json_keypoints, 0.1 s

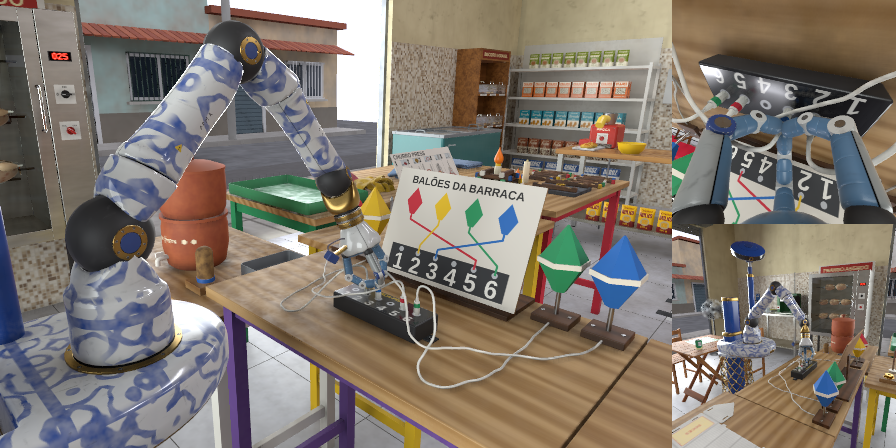R 568 -64 869, 22 -32 -92, 48 86 -18, 2, tips 0 -10 133, 5 3 131, -9 6 133. Base. Camera -177 -659 1278, 69 67 -27, 70 -72 1
{"arm": {"points": [542.2, -26.6, 979.6, 563.1, -73.9, 870.7, 573.5, -55.0, 866.8], "thumb": [0.0, -10.4, 132.9], "index": [4.9, 2.8, 130.6], "middle": [-9.2, 5.9, 133.3]}, "base": [0.0, 0.0, 0.000]}

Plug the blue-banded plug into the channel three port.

{"arm": {"points": [543.1, -27.7, 971.4, 563.9, -73.9, 862.2, 573.4, -56.7, 858.5], "thumb": [0.0, -4.8, 130.1], "index": [2.4, 1.2, 129.2], "middle": [-1.9, 0.8, 128.8]}}
